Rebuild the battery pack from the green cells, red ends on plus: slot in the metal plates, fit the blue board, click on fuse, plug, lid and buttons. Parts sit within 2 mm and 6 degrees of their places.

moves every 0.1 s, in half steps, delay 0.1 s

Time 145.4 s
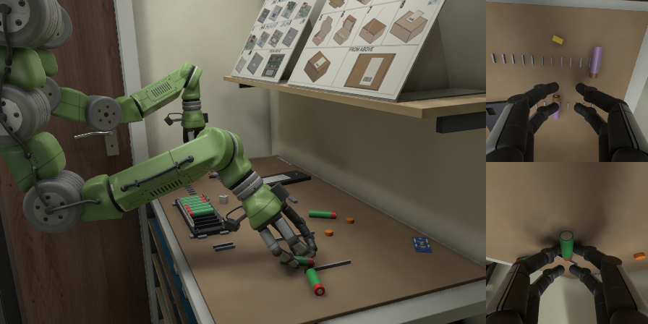C514 R521596439559579484527500596016t518485647i518517648m482510647r482489647e409564439 L456584598500600500467500594025t518521647i518480647m482479647r482520647e398539550

Rm500495500r500505500
Rr500505500
Rt501506498i500491497m500493497r500507497
Rt501512495i500483493m500486492r500513492
Rt500513495i500481492m500484491r500516491
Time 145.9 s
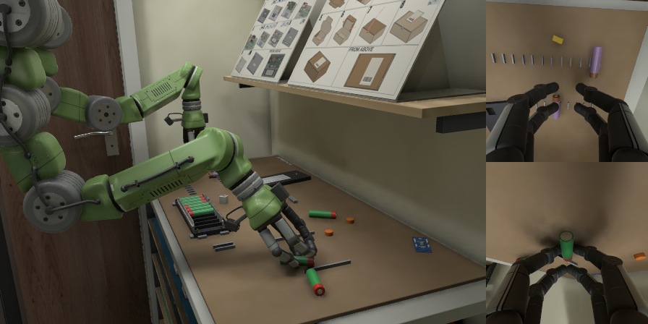C514 R521596439559579484527500596014t518485647i518516647m482506647r482493647e409564439 L456584598500600500467500594025t518521647i518480647m482479647r482520647e398539550

Rt500508497i500488496m500490495r500509496
Rt500506498i500490497m500493497r500507497
R498496499
R498492499m500493496
R497482500
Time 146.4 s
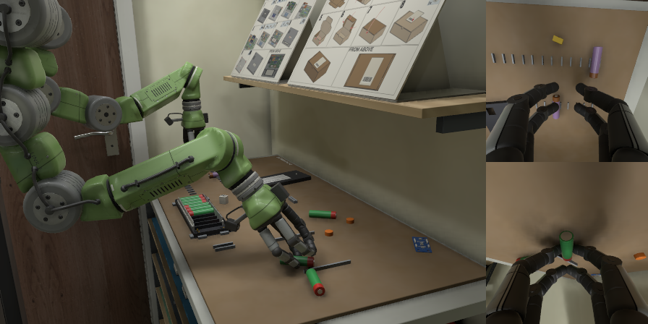C514 R521596439559579484527500596014t519486647i518515647m482505646r482493646e409564439 L456584598500600500467500594025t518521647i518480647m482479647r482520647e398539550

R495470503500498500500
R482462519502494501500
R469458539505490504500
R451466561507486503500t500507497m500492496
R439478576509480505500t500509496i501487495m500490495r500510495
